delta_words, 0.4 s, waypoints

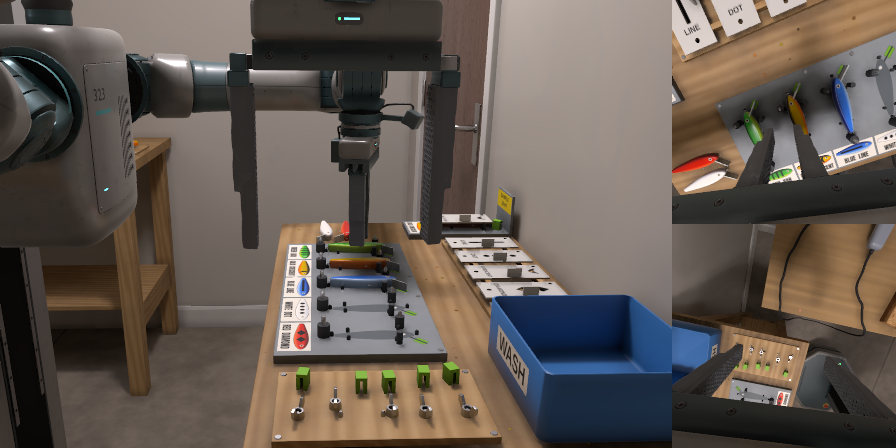R 5 134 442, 0 100 0, -99 0 -11, 128. L 39 299 948, 0 100 0, -19 0 -98, 31. Base. Camera 350, 0 28 96, 100 0 0

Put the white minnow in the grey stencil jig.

R right 0 tipaway 0 L left 23 up 1 away 76 cw 29 B500500500
